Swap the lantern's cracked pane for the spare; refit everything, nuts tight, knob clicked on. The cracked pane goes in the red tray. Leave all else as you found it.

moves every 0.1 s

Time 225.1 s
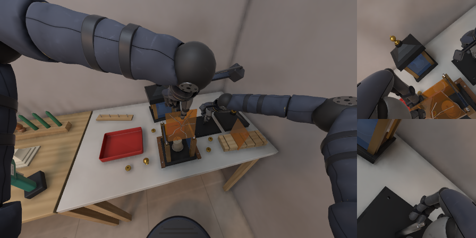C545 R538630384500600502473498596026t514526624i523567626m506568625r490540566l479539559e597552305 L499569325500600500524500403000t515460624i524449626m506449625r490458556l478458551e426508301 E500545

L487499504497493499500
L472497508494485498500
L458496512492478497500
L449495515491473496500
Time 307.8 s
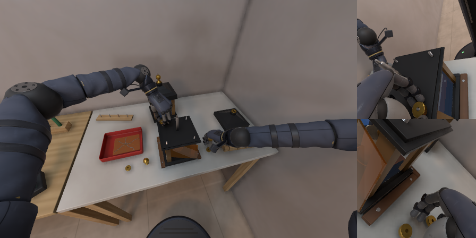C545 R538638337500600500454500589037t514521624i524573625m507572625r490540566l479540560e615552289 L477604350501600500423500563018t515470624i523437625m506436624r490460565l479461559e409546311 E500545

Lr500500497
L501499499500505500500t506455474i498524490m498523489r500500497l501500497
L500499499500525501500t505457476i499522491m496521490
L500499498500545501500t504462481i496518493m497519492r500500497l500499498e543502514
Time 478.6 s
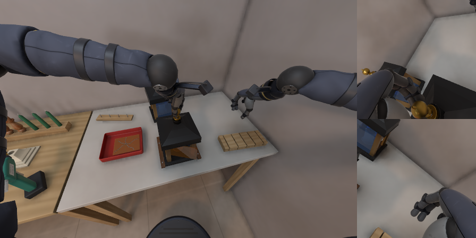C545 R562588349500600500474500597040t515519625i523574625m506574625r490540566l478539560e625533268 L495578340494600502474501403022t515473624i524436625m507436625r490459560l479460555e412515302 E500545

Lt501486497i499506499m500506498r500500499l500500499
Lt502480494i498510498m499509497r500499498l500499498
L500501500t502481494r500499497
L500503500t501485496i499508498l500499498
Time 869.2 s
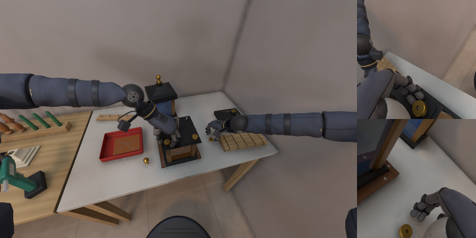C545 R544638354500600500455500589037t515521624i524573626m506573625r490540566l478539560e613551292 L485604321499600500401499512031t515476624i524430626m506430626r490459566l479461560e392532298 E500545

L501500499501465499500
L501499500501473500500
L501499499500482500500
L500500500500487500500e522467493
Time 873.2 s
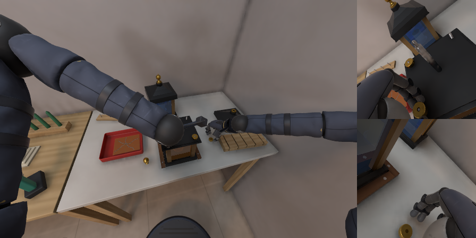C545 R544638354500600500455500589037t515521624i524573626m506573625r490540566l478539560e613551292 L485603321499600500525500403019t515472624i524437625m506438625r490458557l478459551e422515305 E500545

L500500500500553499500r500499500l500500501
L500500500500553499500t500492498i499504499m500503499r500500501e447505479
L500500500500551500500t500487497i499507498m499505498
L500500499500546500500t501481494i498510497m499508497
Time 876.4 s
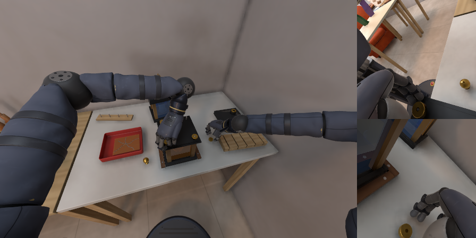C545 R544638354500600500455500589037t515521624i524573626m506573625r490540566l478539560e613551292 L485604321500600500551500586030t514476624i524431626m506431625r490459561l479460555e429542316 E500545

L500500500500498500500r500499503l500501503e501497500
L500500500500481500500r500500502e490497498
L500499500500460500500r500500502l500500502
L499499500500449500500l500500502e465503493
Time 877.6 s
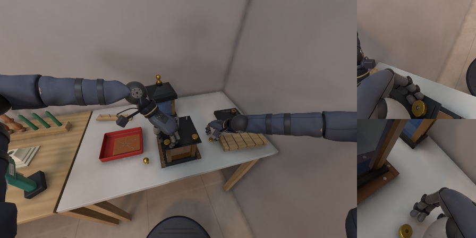C545 R544638354500600500455500589037t515521624i524573626m506573625r490540566l478539560e613551292 L485604321499600500404499527031t515476624i524431626m506430625r490460566l478461559e394534300 E500545

L501499499501460499500
L501499499501465499500e511453485
L501499500500475500500
L500499500500484500500
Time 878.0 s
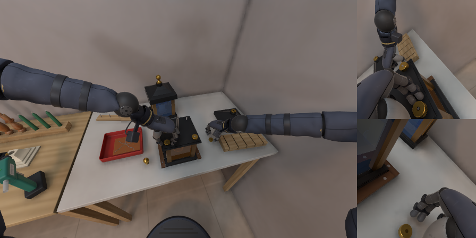C545 R544639354500600500455500589037t515521624i524573626m506573625r490540566l478539560e613551292 L485604321499600500403500477031t515476624i524431626m506430625r490460566l478461559e396517294 E500545

L500501500500489500500
L500500500500490500500e526468492
L500500500500490500500
L499500499500490500500e527472491
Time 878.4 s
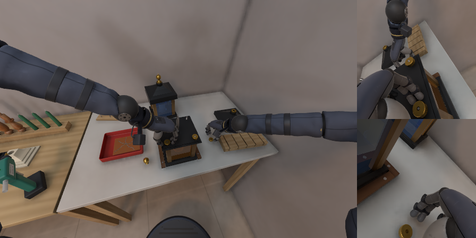C545 R544638354500600500455500589037t515521624i524573626m506573625r490540566l478539560e613551292 L485604321500600500408500462031t515476624i524431626m506430625r490460566l478461559e407503290 E500545

L500499499500490500500e510489496
L500500499500490500500
L499500501500489500500
L499500501500489500500
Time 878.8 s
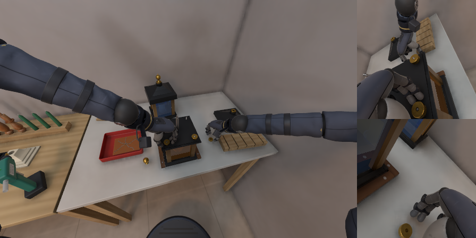C545 R544638354500600500455500589037t515521624i524573626m506573625r490540566l478539560e613551292 L485604321500600500414500449031t515476624i524431626m506430625r490460566l478461559e405504290 E500545

L500500500500482500500
L501500500500469500500
L500499500501459500500e504517515
L500499501501452500500
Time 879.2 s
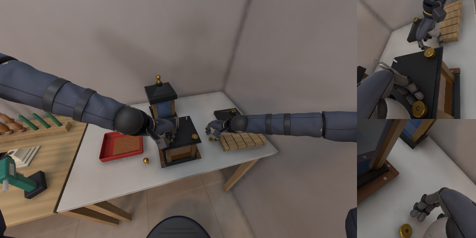C545 R544638354500600500455500589037t515521624i524573626m506573625r490540566l478539560e613551292 L485604321500600500442500419031t515476624i524431626m506430625r490460566l478461559e402513295 E500545

L501500500500449500500
L502501500500447500500
L501501500500447501500
L500500499500447501500e556494512
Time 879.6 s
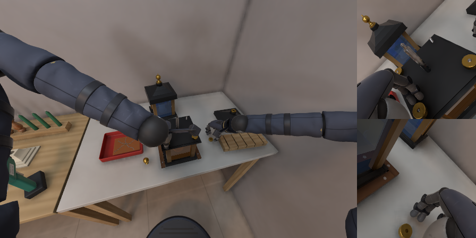C545 R544638354500600500455500589037t515521624i524573626m506573625r490540566l478539560e612551292 L485604321500600500514500401031t515476624i524431626m506430625r490460566l478461559e419514304 E500545

L499500499500447501500e553493507
L500500499500447501500
L501501499499446500500e536507507
L500501499499446500500
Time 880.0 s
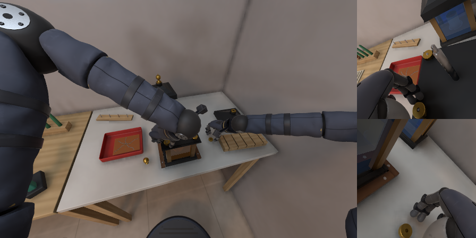C545 R544638354500600500455500589037t515521624i524573626m506573625r490540566l478539560e612551292 L485604321500600501580500439031t515476624i524431626m506430625r490460566l478461559e437514307 E500545

L499501499499448501500t500495500i500506500m500504500e524505503
L500501498499453501500e538479485
L500500499500458500500t500495500m500504500e552460468
L501499500501468500500t501491498i499505499m500503499e544469470
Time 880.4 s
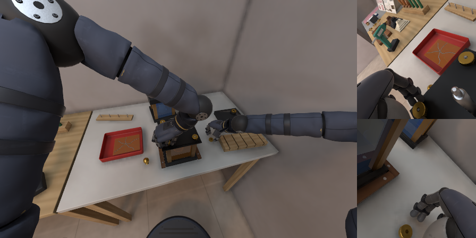C545 R544639354500600500455500589037t515521624i524573626m506573625r490540566l478539560e613551292 L485604320499600500600501505023t514473625i524436626m506434625r490460566l478461559e453507301 E500545

L501499502501484500500t504472490i498513495m499511495r500500498l500500498
L499500502t504468486i497517493m499514493r500500497l501500497
Lt504477491i498515494m500509496
Lt505475491i498517495m500510497r500500497l501499497
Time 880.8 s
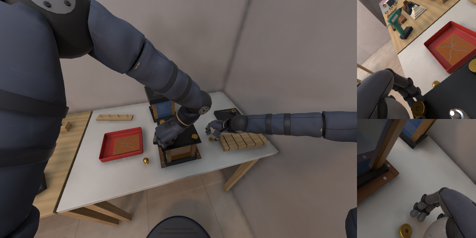C545 R544638354500600500455500589037t515521624i524573626m506573625r490540566l478539560e613551291 L485604321499600500598501520017t512469623i524437625m505437623r490460563l479461557e458504298 E500545

L498499500500512500500t506473489i498516494m500511496r500500497e492500502
L498499500499533500500t506474491i497515495m500510497l500499498e476506511
L498500501499548500500t505479493i497511496m500506498r500500497l500500498e462514518
L498500501500552499500t504485496i497509497m500503499l500500498e458518518
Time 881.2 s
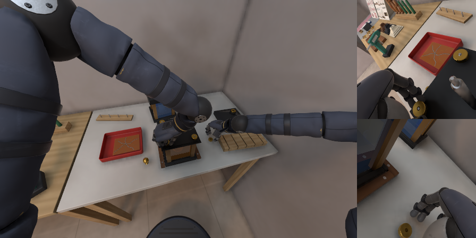C545 R544639354500600500455500589037t515521624i524573626m506573625r490540566l478539560e612551292 L484604321499600499598501479017t514470624i525438625m506438624r491460560l479460554e449507302 E500545

L499500501500553499500t502489497i498507498m500501499r500499497l500499498e457519514
L500500501500553500500t501491498i499505499m501499500l500499498e454522512
R500500500 L500500501501553500500t500494499i499504499m501498501e454516505
L500500501501552499500t501492498i499506498m501500500r499499499l500499499
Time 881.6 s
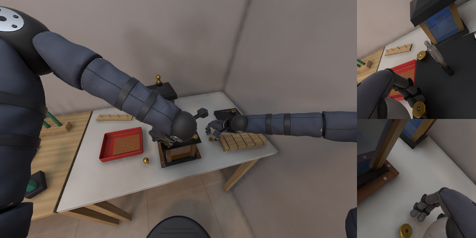C545 R544638354500600500455500589037t515521624i524573626m506573625r490540566l478539560e613551292 L485604321500600500555500416019t515471624i524437626m506437624r491459557l479459551e430515307 E500545

L500500500500552500500t501490497m500502499
L500500500500553500500r499499499e449503486
L500500500500553500500t500488497i499507498m499503499r500499499
L499500500500553500500t501483495i499510497m500506498e449505478
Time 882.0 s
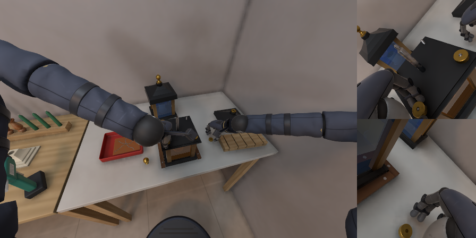C545 R544638354500600500455500589037t515521624i524573626m506573625r490540566l478539560e613551292 L485604321499600500481500402019t515471624i524437625m506437624r490458556l478458551e410517302 E500545

L499499500500550499500t501479493i498512496m500507497
L499499500499545499500e472497480
L500500500499540500500t501482494
L500500500499533500500t501484495m499507498
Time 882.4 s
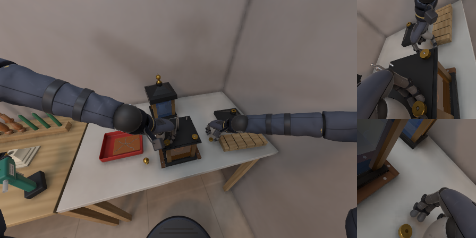C545 R544638354500600500455500589037t515521624i524573626m506573625r490540566l478539560e613551292 L485604321498600500424499435017t515469624i524437625m507437624r490457556l478458551e398515294 E500545

L500499500499526499500i498511497
L500499501500521499500t501485496e499499498
L500499501501520499500m500506498e486522504
L500500501500522500500t501487496i499508497m500504498e477540508
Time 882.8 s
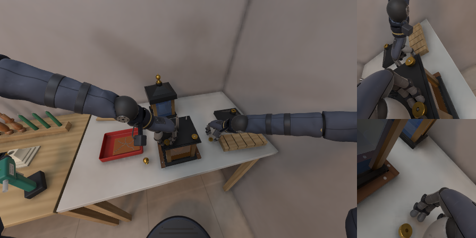C545 R544638354500600500455500589037t515521624i524573626m506573625r490540566l478539560e612551292 L485604321499600500408499461018t514471624i523438625m506438624r490457556l478458551e396516293 E500545

L500500501500527500500t501489497i500506498m501502499e476555511
L500499500500534500500t500492498i500505499e483563513
L499499500500538500500m500502500e494559514
L499500500500544500500t500491498i499506498
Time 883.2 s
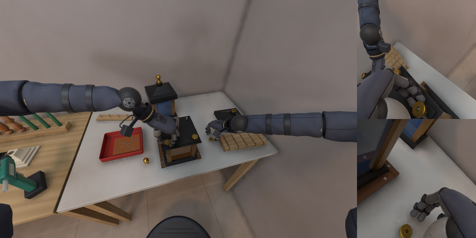C545 R544638354500600500455500589037t515521624i524573626m506573625r490540566l478539560e613551291 L485604321499600500401499510019t514470624i524437626m506436625r490457556l478458551e389539298 E500545

L500500500500550500500t500493498i499506498m500503499
L500500500500553500500t500496499i499505498m500502499e534517525
L500500500499554500500t500497499i499504499r500500501l500501501
L500500500500554500500t500495499i499505499r500500502l501501502e544504523
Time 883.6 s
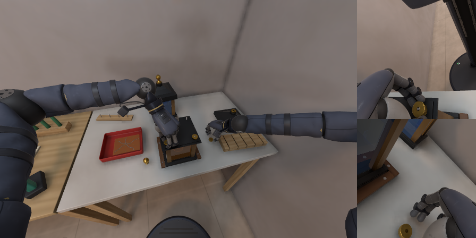C545 R544639354500600500455500589037t515521624i524573626m506573625r490540566l478539560e613551292 L485604321500600500427500569019t514471624i524437625m506436625r490457556l478458551e402549308 E500545

L500500500500553501500t500492498i499506498m500503498
L500500500501553501500t500489497i499507498m500504498r499500500l501500500e545493516
L500500500501553501500l500499499
L500499500501553501500t501488497i498507498m500504499r500499498e541485509
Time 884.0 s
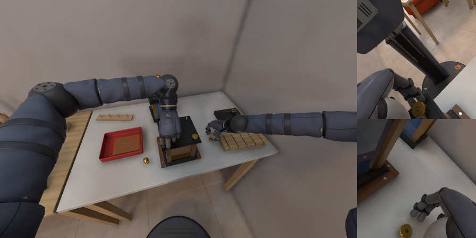C545 R544638354500600500455500589037t515521624i524573626m506573625r490540566l478539560e613551292 L485604321501600500506500600018t514471624i524438625m506437624r490458557l479459552e419548314 E500545

L500499500500549501500t500490497i499506498m500503499r500499499e535481505
L500500500501532501500t500497499i500502499m500501499r500500501
Lt500501500i500499500m500499500r500501501l500501501
L499500500501502501500t499502500i500498500m500498500
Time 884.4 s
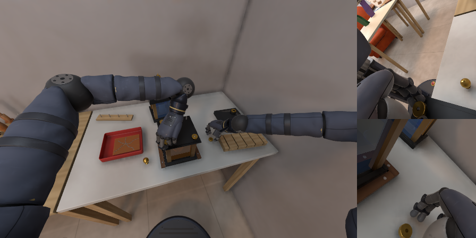C545 R544638354500600500455500589037t515521624i524573626m506573625r490540566l478539560e612551292 L485604321500600500551500586020t515471624i525436625m506436624r490458557l478458552e429544316 E500545

Lt499503500i500497500m500496500
Lt499504500i500496500m500496500l501500500
Lt500503500
Li500496500r500500502l501501502
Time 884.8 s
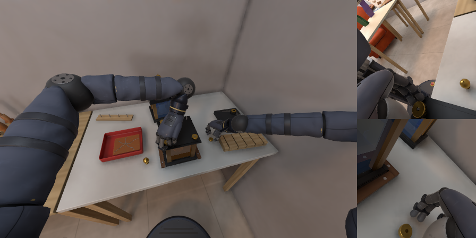C545 R544638354500600500455500589037t515521624i524573626m506573625r490540566l478539560e613551292 L485604321500600500551500586027t514475624i524433625m506432624r490458558l478459552e429544316 E500545

L499500500500496500500t501501500m500499501l500501504
L499500500500478500500i499499500m500499501r500502506l500501503e487500498
L499500500501459500500r500501505
L499500500501449500500m500499500r500501505l500500502e466502493
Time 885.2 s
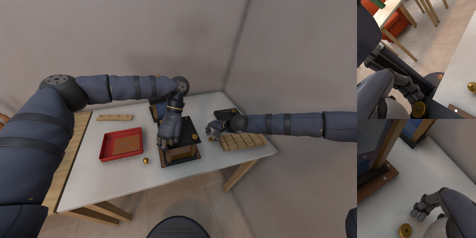C545 R544639354500600500455500589037t515521624i524573626m506573625r490540566l478539560e612551292 L485604321499600501523500597031t515476624i524430625m506431625r490460563l478460556e424544315 E500545

L499500500500447499500r500500502
L499500500500447499500r500500502e458498486
L500500499500447499500l501500502
L500499499500447499500e457492479
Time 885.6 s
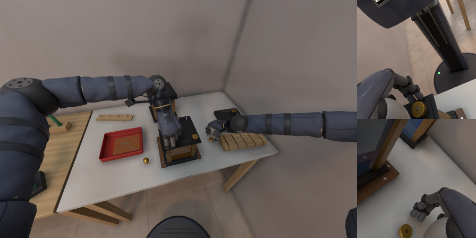C545 R544638354500600500455500589037t515521624i524573626m506573625r490540566l478539560e613551292 L485604321499600500449499586031t515476624i523431625m506429625r490460566l478460558e407544310 E500545

L499499500500447499500
L499500502501446500500m500504499l500501501e465482475
L500501500501448499500m500501500
L500499500501455499500e482472479
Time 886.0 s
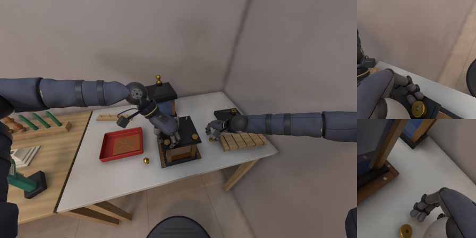C545 R544638354500600500455500589037t515521624i524573626m506573625r490540566l478539560e613551292 L485604321498600500406499534031t515476624i524430626m506430625r490460566l479461559e393537300 E500545

L500499501501461499500e494465483
L501500503501465499500e509452486
L501501501500471500500
L500500500500477500500
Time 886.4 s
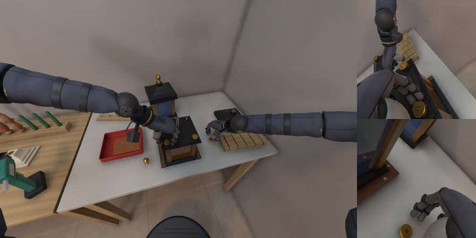C545 R544639354500600500455500589037t515521624i524573626m506573625r490540566l478539560e613551291 L485604321500600500403500475031t515476624i523431625m506430625r490460566l478461559e395519294 E500545

L499500499500480500500e523464492
L499500499500481500500e513481495
L500500499500480500500i500499500e497504501
L500500500500474500500e484527508
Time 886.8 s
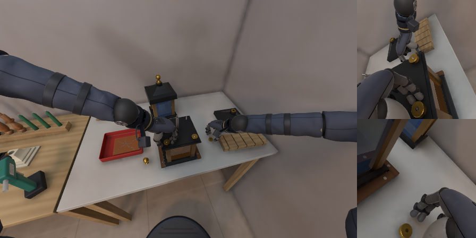C545 R544638354500600500455500589037t515521624i524573626m506573625r490540566l478539560e612551292 L485604321500600500414499449031t515476624i523431625m506430625r490460566l478461559e399511292 E500545

L500500501500464500500e484543516
L499500502501455500500e500538522
L500500501501450500500
L502500500501448500500
